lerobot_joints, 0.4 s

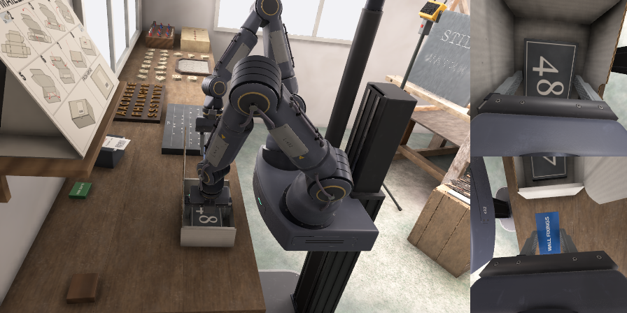R joints 16 19 22 130 -20 34 -68, 329 -145 967, 0 28 -96, 100 0 0, 44. L joints -5 44 5 127 -37 13 -45, 342 71 869, 0 -28 -96, -100 1 0, 107. Torso joints 575. Base. Camera 428 881 1584, -16 -84 -52, -99 11 12
{"right_j1.pos": 15.9, "right_j2.pos": 19.4, "right_j3.pos": 21.6, "right_j4.pos": 130.4, "right_j5.pos": -20.2, "right_j6.pos": 33.6, "right_j7.pos": -68.3, "right_grip.pos": 40, "left_j1.pos": -5.3, "left_j2.pos": 43.7, "left_j3.pos": 5.4, "left_j4.pos": 126.7, "left_j5.pos": -36.6, "left_j6.pos": 13.0, "left_j7.pos": -45.4, "left_grip.pos": 97, "t1.pos": 575.0, "forward.pos": 0.0, "left.pos": 0.0, "turn_left.pos": 0.0}

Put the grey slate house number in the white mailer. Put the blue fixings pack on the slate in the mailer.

{"right_j1.pos": 2.1, "right_j2.pos": 25.1, "right_j3.pos": 19.9, "right_j4.pos": 129.1, "right_j5.pos": -24.3, "right_j6.pos": 30.6, "right_j7.pos": -52.5, "right_grip.pos": 39, "left_j1.pos": -5.3, "left_j2.pos": 43.6, "left_j3.pos": 5.5, "left_j4.pos": 126.8, "left_j5.pos": -36.5, "left_j6.pos": 13.1, "left_j7.pos": -45.5, "left_grip.pos": 97, "t1.pos": 574.9, "forward.pos": 0.1, "left.pos": 0.0, "turn_left.pos": 0.0}
